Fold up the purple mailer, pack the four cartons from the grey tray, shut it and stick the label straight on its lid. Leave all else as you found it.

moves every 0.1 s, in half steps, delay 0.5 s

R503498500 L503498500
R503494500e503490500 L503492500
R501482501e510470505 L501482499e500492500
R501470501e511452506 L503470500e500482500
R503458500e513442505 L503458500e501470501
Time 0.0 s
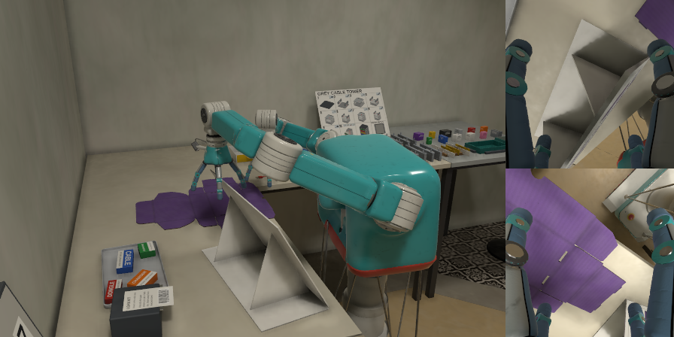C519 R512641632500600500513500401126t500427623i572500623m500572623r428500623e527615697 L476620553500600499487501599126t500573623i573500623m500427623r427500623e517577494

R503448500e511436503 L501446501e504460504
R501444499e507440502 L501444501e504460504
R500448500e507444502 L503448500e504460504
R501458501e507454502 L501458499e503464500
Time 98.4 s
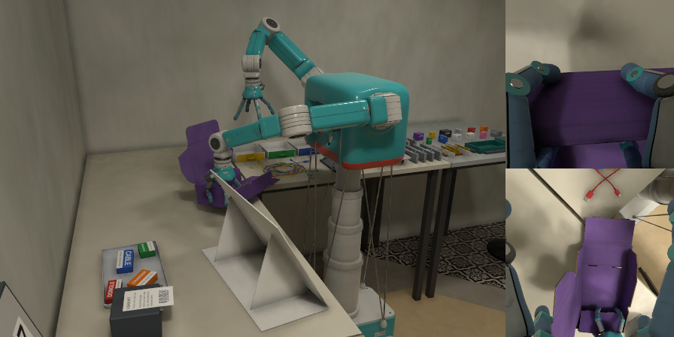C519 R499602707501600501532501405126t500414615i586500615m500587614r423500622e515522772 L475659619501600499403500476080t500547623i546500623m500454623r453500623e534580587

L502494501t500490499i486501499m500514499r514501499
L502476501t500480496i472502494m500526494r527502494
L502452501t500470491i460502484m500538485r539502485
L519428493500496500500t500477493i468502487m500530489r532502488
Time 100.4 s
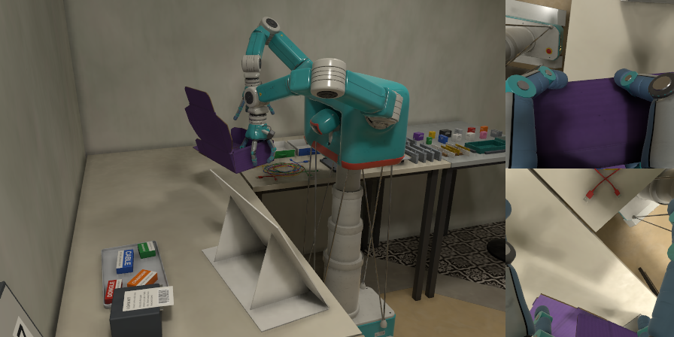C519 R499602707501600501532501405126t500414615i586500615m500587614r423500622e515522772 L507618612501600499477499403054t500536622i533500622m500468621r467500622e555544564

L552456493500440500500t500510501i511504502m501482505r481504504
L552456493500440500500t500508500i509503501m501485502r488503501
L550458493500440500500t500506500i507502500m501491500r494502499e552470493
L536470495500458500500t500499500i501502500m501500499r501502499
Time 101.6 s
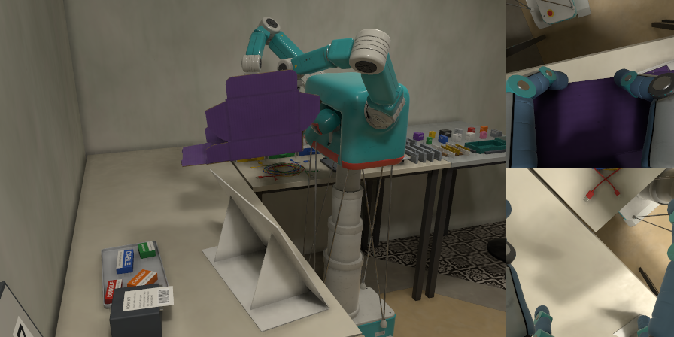C519 R499602707501600501532501405126t500414615i586500615m500587614r423500622e515522772 L532597608501600500575499434057t500537622i533500622m500467621r466500622e580525558

Rt500507505i493500505m500493505r501500500 L502496501t500487498i486505497m502504503r508505499
Rt500511507i489500506m500488507r503500500 Li484505496m502509500r517505496
Rt500511506i489500506m500488507r504500501 Li484505496m502511499r518505496
Rt500507504 Li485505495m502511498r515505496
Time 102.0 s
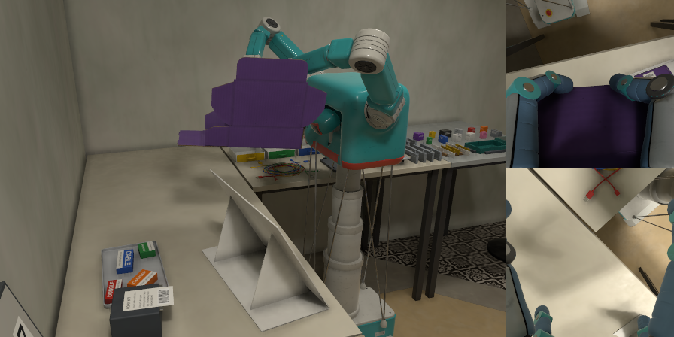C519 R499602707501600501532501405126t500414615i586500615m500587614r423500622e515522772 L532597608501600499575498434050t500536622i531500622m500472619r470500621e580525558

Rr501500500 Li485505495m502511498r513505496
Li485505495m502510498r513505496
Li485505495m502510499r513505496
Li485505495m502510499r513505496 E503496
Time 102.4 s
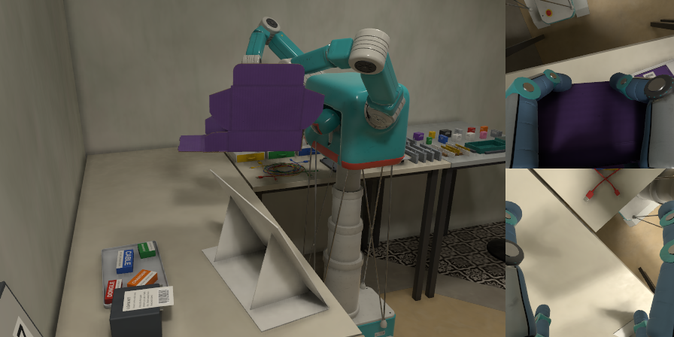C519 R499602707501600501532501405126t500424621i577500621m500577620r426500623e515522772 L532597608501600499575498434053t500534623i532500623m500468622r467500623e580525558

Li485505495m502509499r512505497 E517476
Li485506495m502509499r512506497 E540446
Li485506495m502509499r512506497 E563416
Li485506495m502509499r512506496 E575400
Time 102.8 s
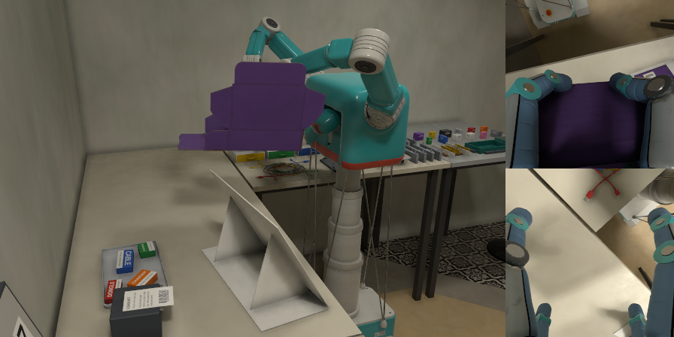C519 R499602707501600501532501405126t500427623i573500623m500573623r427500623e515522772 L532597608501600499575498434052t500534623i531500623m500468622r468500622e580525558

Li485506495m502508499r512506496 E571405
Li485506495m502508499r512506496 E552429
Li485506495m502508500r512506497
Li485506495m502508500r512506497
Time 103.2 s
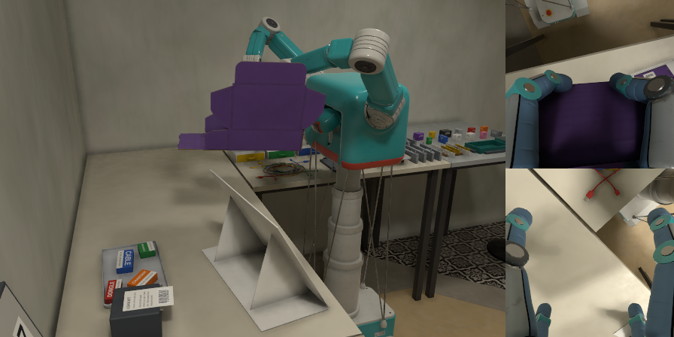C519 R499602707501600501532501405126t500427623i573500623m500573623r427500623e515522772 L532597608501600499575498434052t500534623i531500623m500468622r468500622e580525558

Li485506495m502508500r512506497
Li485506494m502508499r512506496
Li485506494m502508499r512506496
Li485506494m502508499r512506496
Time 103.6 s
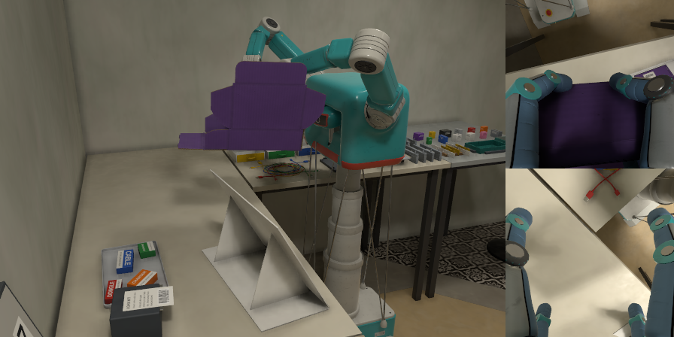C519 R499602707501600501532501405126t500427623i573500623m500573623r427500623e515522772 L532597608501600499575498434052t500534623i531500623m500468621r468500622e580525558

Li485506495m502508500r512506497
L493504502499510502500t500492498i490505497m502505501r507505499
L479514504499524502500t500494499i493504498m501503501r504504500
L469522503500534500500t500496499i495503499m501501501r503503500
L468524505500538500500t500497499i497502499m500500501r502502499
L468522505500538500500i498502499m500499501r502502499
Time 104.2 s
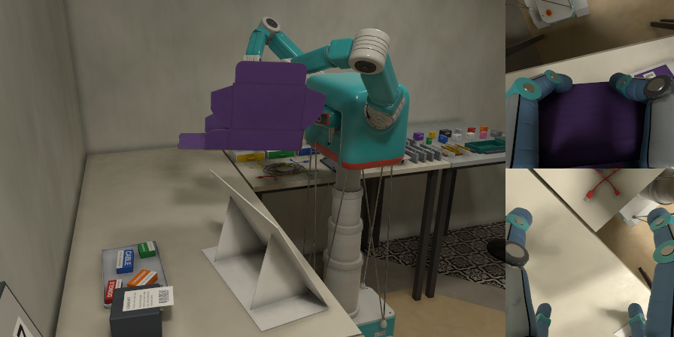C519 R499602707501600501532501405126t500427623i573500623m500573623r427500623e515522772 L532597608501600499575498434052t500534623i531500623m500468621r468500622e580525558

L468522505500538500500t500498499i499502499r502501499
L468524505500536503500t500498500i500501500r502501500e470516509
L468524505500536503500i500501500m500498502r502501500e471516510
L468524505499538502500t500498500i500501500r502501500e470520509
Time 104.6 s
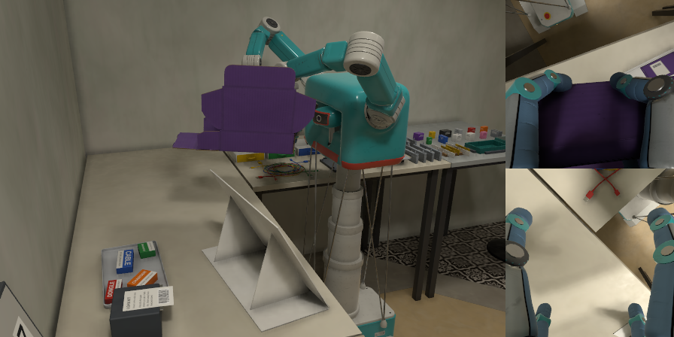C519 R499602707501600501532501405126t500427623i573500623m500573623r427500623e515522772 L527601609501600499561498421053t500535623i532500623m500468622r466500623e573529559

L468524505500538500500i500501500r502501500e470524509
L468522505502538501500i499501500m500498501r502501500e471526507
L468522505500536503500i499501500e473524509
L469524503499536502500i499501500e473522512
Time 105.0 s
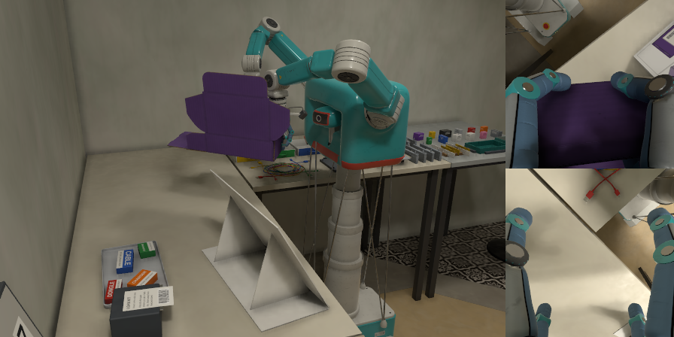C519 R499602707501600501532501405126t500427623i573500623m500573623r427500623e515521772 L521606610501600499539498408054t500535623i533500623m500468622r465500623e568532560

L469526503500538500500t500498500
L468528505500538500500
L468530505500536503500
L468530505500536503500
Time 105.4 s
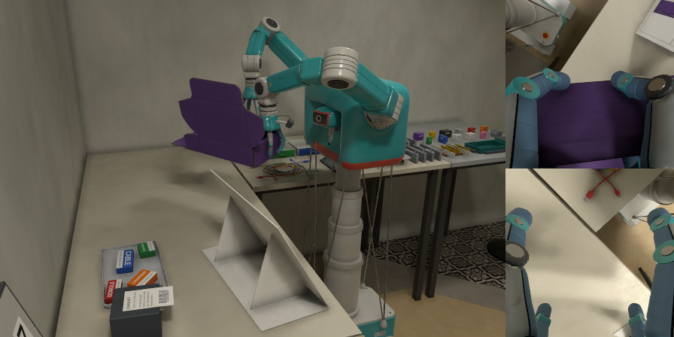C519 R499602707501600501532501405126t500427623i573500623m500573623r427500623e515521772 L512613611501600499507499400055t500536623i534500623m500468622r464500624e559538563

L468532505500538500500
L468536505500538500500
L466538504502536501500e478530515
L469538503502536501500
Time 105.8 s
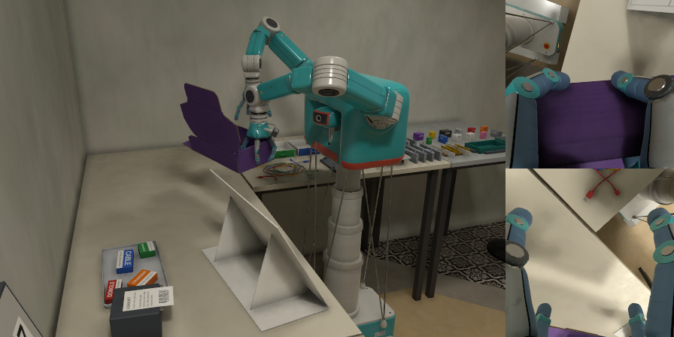C519 R499602707501600501532501405126t500427623i573500623m500573623r427500623e515521772 L504620612501600498478499402056t500536624i534500623m500467622r464500624e553545565

L471538505500538503500
L468538505500538503500
L466538504500538500500
L468538505500538500500
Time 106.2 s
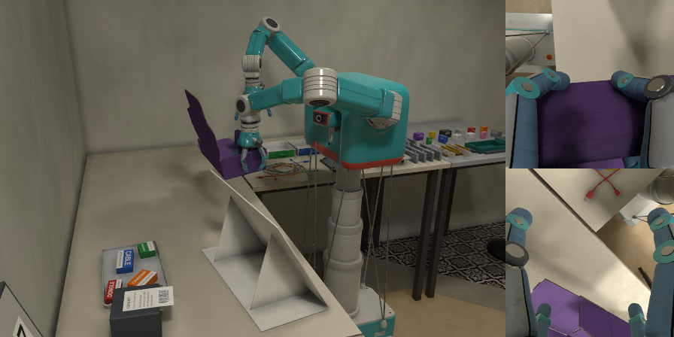C519 R499602707501600501532501405126t500427623i573500623m500573623r427500623e515522772 L497628613501600498451499413056t500536624i534500623m500467622r464500624e547553568

L468538505502536501500
L469538503502536501500e484532523
L469538503500538503500
L468538505500538503500
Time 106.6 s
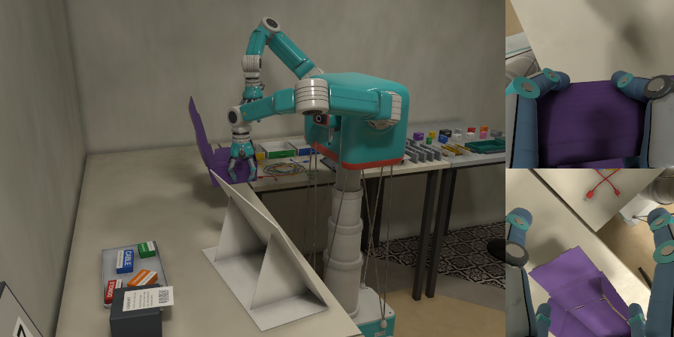C519 R499602707501600501532501405126t500427623i573500623m500573623r427500623e515522772 L490636613501600498431499428056t500536624i534500623m500467622r464500624e543559571

L468538505500536500500
L476528504500528500500
L490512502502514501500
hold
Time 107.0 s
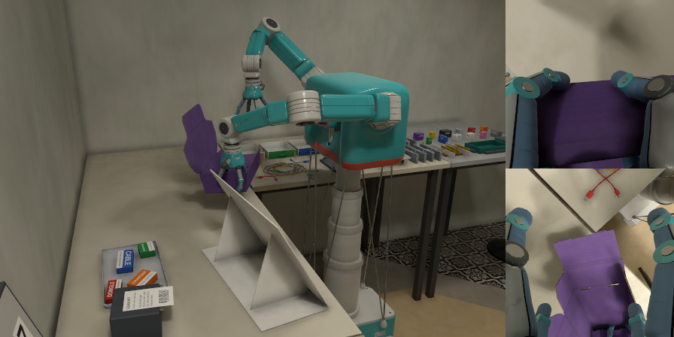C519 R499602707501600501532501405126t500427623i573500623m500573623r427500623e515522772 L482647614501600498411500454056t500536624i534500623m500467622r464500624e538569578

hold
hold
E494509
E476533
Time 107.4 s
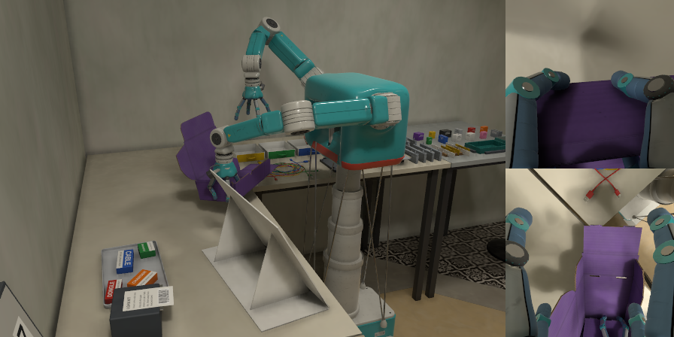C519 R499602707501600501532501405126t500427623i573500623m500573623r427500623e515522773 L476654615501600498403500476056t500536624i534500623m500467622r464500624e535576583

E453564
E433590
E425600
E433590
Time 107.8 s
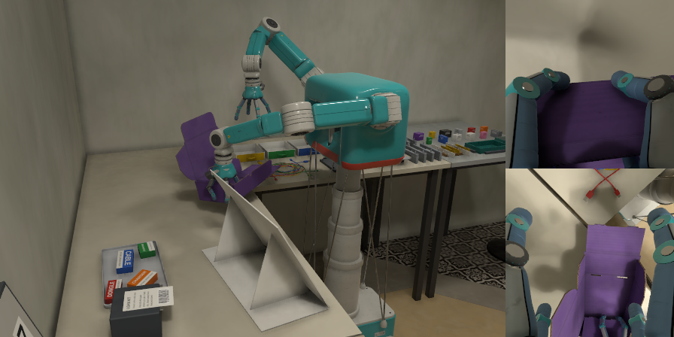C519 R499602707501600501532501405126t500427623i573500623m500573623r427500623e515522773 L476654615500600499403500476056t500536624i534500623m500467622r464500624e536576583

E455561
hold
hold
hold
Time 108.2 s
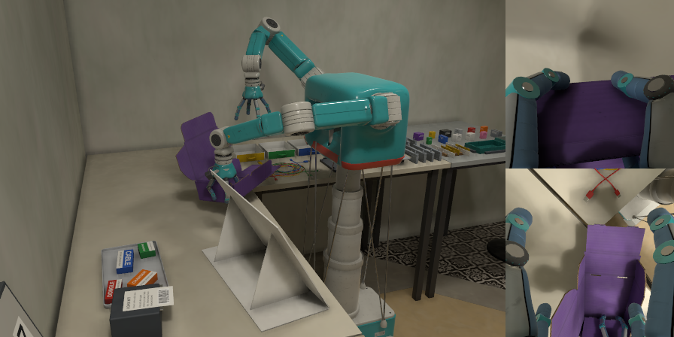C519 R499602707501600501532501405126t500427623i573500623m500573623r427500623e515522773 L476654615500600499403500476056t500536624i534500623m500467622r464500624e536576583

hold
hold
hold
L508530494499506510500
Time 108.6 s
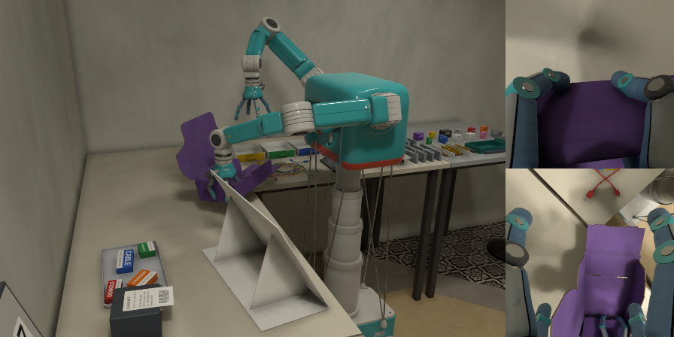C519 R499602707501600501532501405126t500427623i573500623m500573623r427500623e515522773 L476654615500600499403500476056t500536624i534500623m500467622r464500624e536576583

L515564490499512520500
L515568492500510515500e509524482
L505552497
L499536502
L502524501
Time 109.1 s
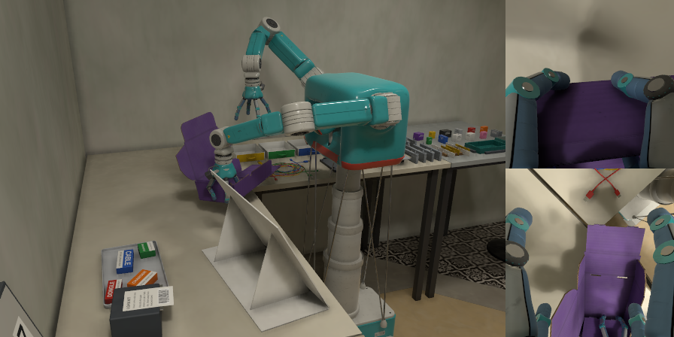C519 R499602707501600501532501405126t500427623i573500623m500573623r427500623e515522772 L476655615499600498403499477056t500536624i534500623m500467622r464500624e536577582

L502512499
L502508501
hold
hold
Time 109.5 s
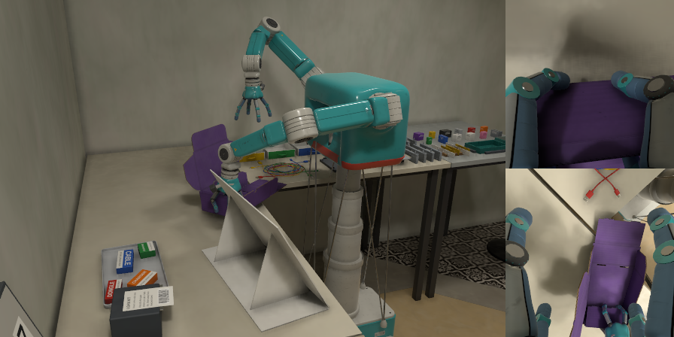C519 R499602707501600501532501405126t500427623i573500623m500573623r427500623e515522772 L478669613491600498402491482056t500536624i534500623m500467622r464500624e537583580

hold
hold
R504498499499500498500
R510500492495498495500
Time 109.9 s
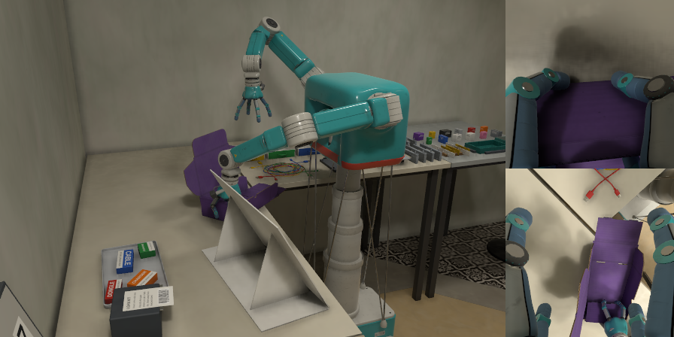C519 R499602707501600501532501405126t500427623i573500623m500573623r427500623e515522772 L478673613491600498402491482056t500536624i534500623m500467622r464500624e537585581

R519502482492498492500e497500495
R528504474489498487500e496498491
R536504466484498483500e492502492
R543504458479498480500e490504491
R547502449475498477500e489504489
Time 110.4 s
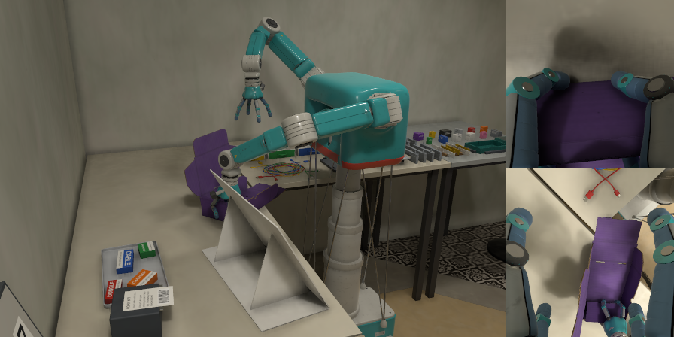C519 R500602707502600500532499405126t500427623i573500623m500573623r427500623e515522773 L478673613491600498402491482056t500536624i534500624m500466622r464500624e537585581

R551496442472500474500e487506486
R553492436469504471500e483508485
R550488431466508472500e482510483
R545486427466512472500e483512481
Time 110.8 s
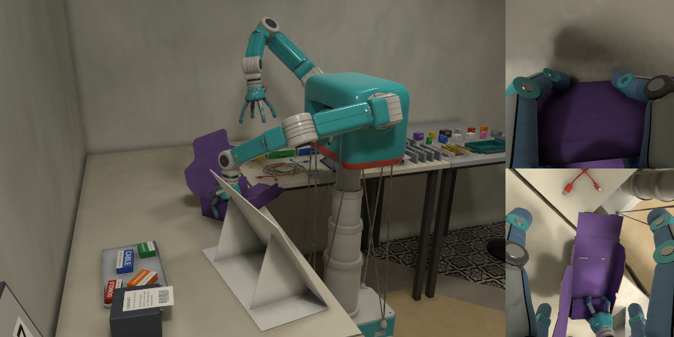C519 R507604700514599490533486407126t500427623i573500623m500573623r427500623e513522770 L478673613491600498402491482056t500536624i534500624m500466622r464500624e537585581

R537482425466518472500e481514480
R528480423466524474500e479516480
R514484425468530479500e479516480
R500490432474536480500e479520478
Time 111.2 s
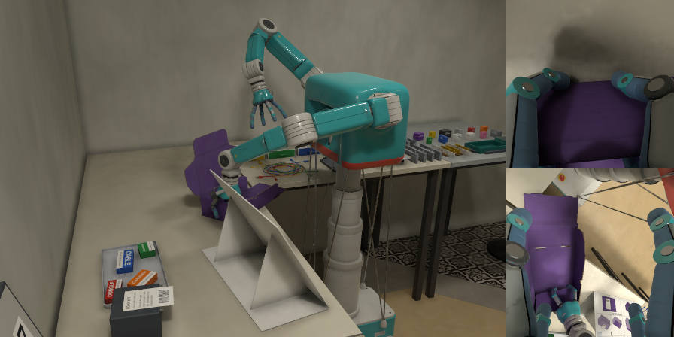C519 R518603686533589469526460412126t500427623i573500623m500573623r427500623e510523766 L478673613491600498402491482056t500536624i534500624m500466622r464500624e537585581

R488498439480540482500e477520477
R479510449489544487500e477522477
R471522461498546491500e477524477
R466534474505546495500e479524478
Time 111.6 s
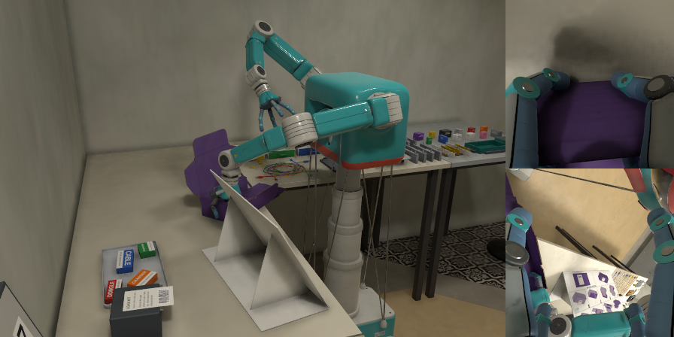C519 R526600670543572446507438422126t500427623i573500623m500573623r427500623e507525763 L478673613491600498402491482056t500536624i534500624m500466622r464500624e537585581

R463544490515544500500e481522478
R465554505524540504500e481524478
R474560520531534507500e481524478
R482566535538528504500e484524477
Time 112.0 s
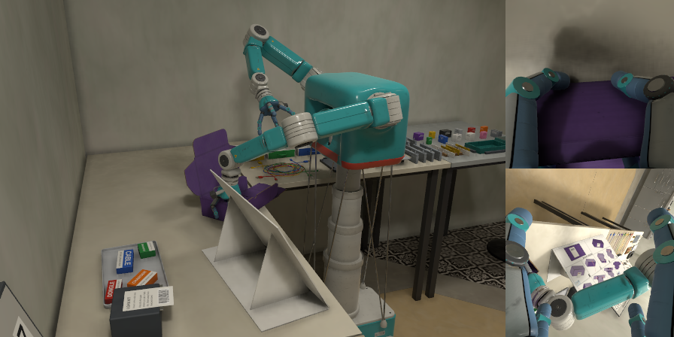C519 R522600654529558424473428436126t500427623i573500623m500573623r427500623e501530756 L478673613491600498402491482056t500536624i534500624m500466622r464500624e537585581

R493566548543522503500e485522477
R504562559547516503500e487522480
R515554566550510499500e489522480
R525546569549506495500e489520480
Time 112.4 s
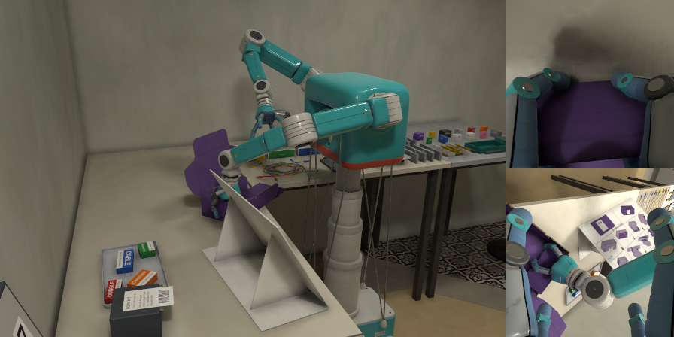C519 R514610652507565424455434440126t500427623i573500623m500573623r427500623e498534752 L478673613491600498402491482056t500536624i534500624m500466622r464500624e537585581

R531538569547502494500e489518480
R533528567543498493500e492516483 L502498501498500499500
R533518561540494490500e494514486
R531512554536494491500e494514486
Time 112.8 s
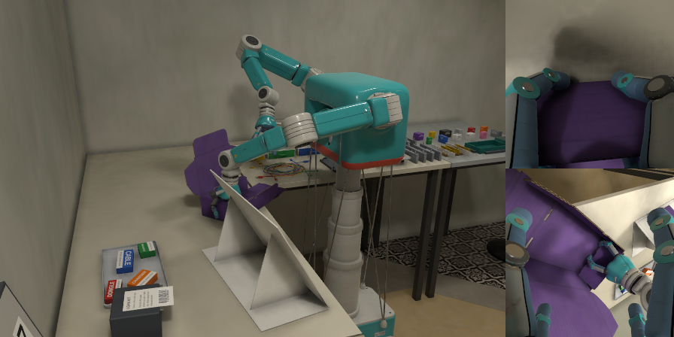C519 R512625662493585449445454431126t500427623i573500623m500573623r427500623e495539747 L478673613491600498402491482056t500536624i534500624m500466622r464500624e537585581

R527506547529494491500e494512490
R523502537523494492500e496510493
R517498528516496494500e498506493
R512498516509498496500e499504496
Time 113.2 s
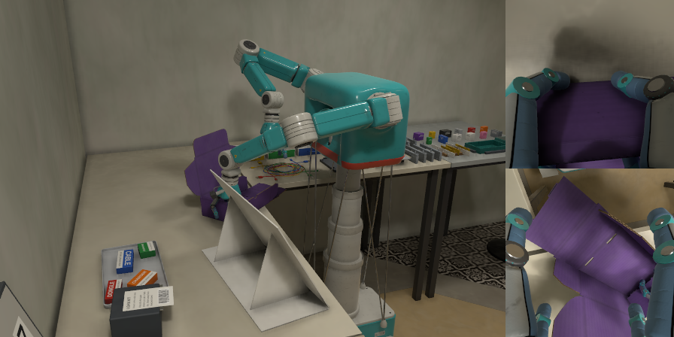C519 R518635678496598482442483420126t500427623i573500623m500573623r427500623e493544743 L478673613491600498402491482056t500536624i534500624m500466622r464500624e537585581

R506498508504498499500
hold
hold
hold
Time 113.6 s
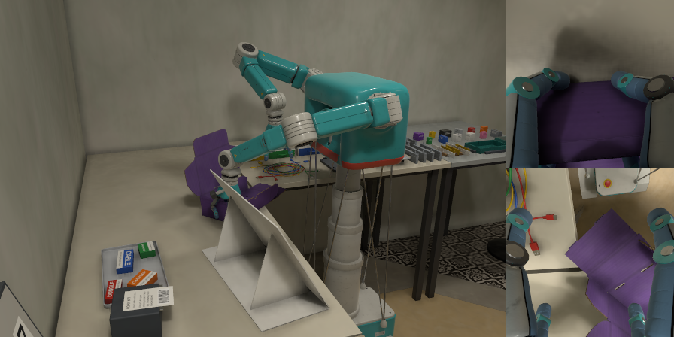C519 R524637690504600506446507416126t500427623i573500623m500573623r427500623e492546741 L478673613491600498402491482056t500536624i534500624m500466622r464500624e537585581

Rt500497499i503500499m500503499r497500499
Rt500488494i512500494m500512494r488500494
Rt500477485i523500485m500523485r477500485
Rt500473479i528500479m500528479r472500479
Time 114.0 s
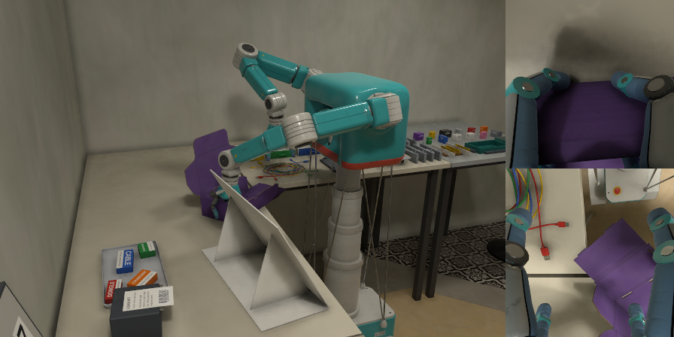C519 R525637691504599509447510416126t500427623i573500623m500573623r427500623e492546741 L478673613491600498402490482056t500536624i534500624m500466622r464500624e537585581

Rt500479482i522500481m500522481r478500481
hold
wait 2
R501502498501500498500t500499499i501500498m500501498r499500499
R491524489505502497500
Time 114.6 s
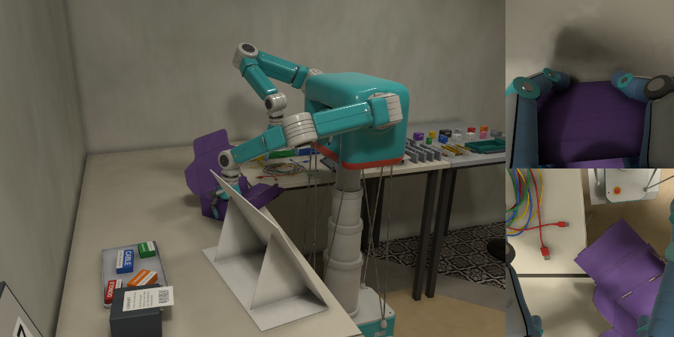C519 R525637691504599509447510416126t500402606i597500608m500597608r403500608e492546741 L478673613491600498402491482056t500536624i534500624m500466622r464500624e537585581

R479548480507502496500
R473558476507500496500
R473558476507500496500
R473558476507502496500
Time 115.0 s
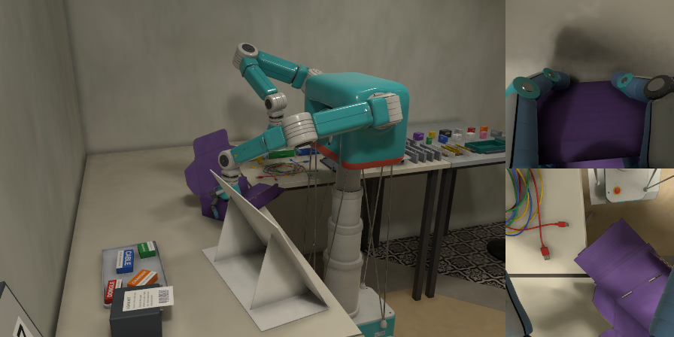C519 R525638691505599509447511416126t500396600i603500601m500603601r396500601e491547741 L478673613491600498402490482056t500536624i534500624m500466622r464500624e537585581

R473558476507502496500
R474558474507500496500
R475552470507500496500
R473532463507500496500
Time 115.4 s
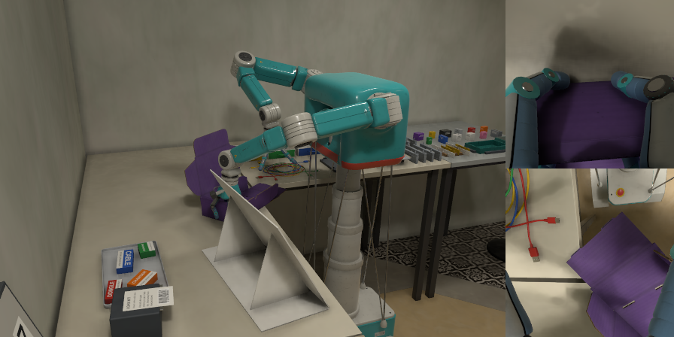C519 R519650686509598515447517417126t500396600i601500603m500601603r396500601e489557733 L478673613491600498402491482056t500536624i534500624m500466622r464500624e537585581

R470512457505500495500
R472502453505500497500e510514463
R476500460504500499500
R486498475
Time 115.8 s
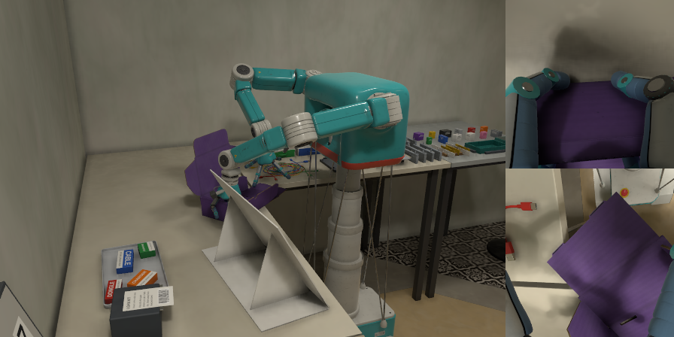C519 R513663680513597521447525419126t500396600i601500603m500601603r396500601e488569726 L478673613491600498402491482056t500536624i534500624m500466622r464500624e537585581

R498498493500500500500i504500496
R500498500
Ri504500495
Ri502500498
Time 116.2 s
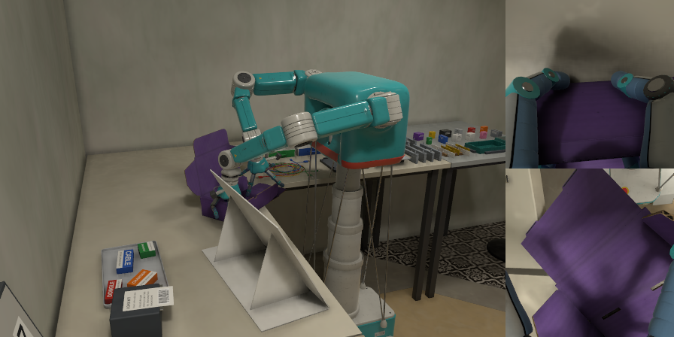C519 R507665671515596525448530420126t500396600i602500603m500601603r396500601e490574718 L477673613491600498402490482056t500536624i534500624m500466623r464500624e537584581

Rt500503503i496500504m500500499r504500504
Rt500512510i488500511m500492507r513500511
Rt500511509i500500501m500492506r509500508
Rt500505502i504500496m500495503r495500494
